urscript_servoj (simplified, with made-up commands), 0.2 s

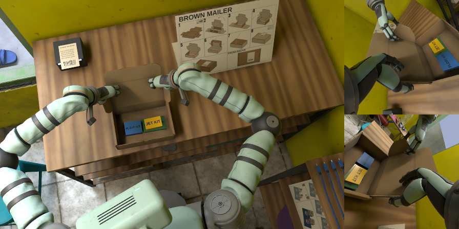R joints 70 60 -53 100 105 -70 0, 541 -145 196, 16 -7 -98, 38 93 -1, 48, tips 15 9 105, 18 70 105, 3 71 105. L joints 78 49 -60 99 96 -70 16, 536 56 196, 16 7 -98, -41 91 0, 48, tips 12 -8 105, 18 -69 105, 3 -69 105. Torso joints 262. Base. Camera 76 -74 1296, 31 -7 -95, -19 -98 2
right: servoj([1.2218, 1.0408, -0.9203, 1.7411, 1.8363, -1.2284, 0.0076])
right: rq_move(102)
right: set_thumb([0.015, 0.009, 0.105])
right: set_index([0.018, 0.070, 0.105])
right: set_middle([0.003, 0.071, 0.105])
left: servoj([1.3541, 0.8581, -1.0407, 1.7311, 1.6694, -1.2165, 0.2830])
left: rq_move(102)
left: set_thumb([0.012, -0.008, 0.105])
left: set_index([0.018, -0.069, 0.105])
left: set_middle([0.003, -0.069, 0.105])
set_torso([0.262])
set_base([0.000, 0.000, 0.0000])

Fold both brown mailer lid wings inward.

right: servoj([1.1963, 1.0381, -0.8770, 1.6855, 1.9549, -1.2557, -0.2277])
right: rq_move(109)
right: set_thumb([0.014, 0.011, 0.105])
right: set_index([0.018, 0.070, 0.106])
right: set_middle([0.003, 0.070, 0.105])
left: servoj([1.3234, 0.8710, -0.9990, 1.6970, 1.7709, -1.2049, 0.0421])
left: rq_move(96)
left: set_thumb([0.013, -0.007, 0.105])
left: set_index([0.018, -0.070, 0.105])
left: set_middle([0.004, -0.070, 0.105])
set_base([0.000, 0.000, -0.0001])
